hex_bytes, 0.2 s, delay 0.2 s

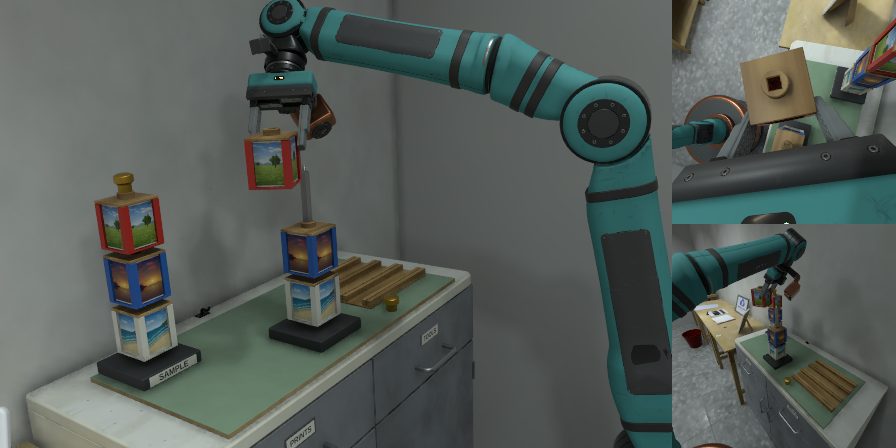R -104 139 1064, -10 82 -56, -98 0 18, 71. Camera 520, -1 26 97, 100 6 0

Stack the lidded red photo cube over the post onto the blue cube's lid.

6AD7E977C7418128F3732
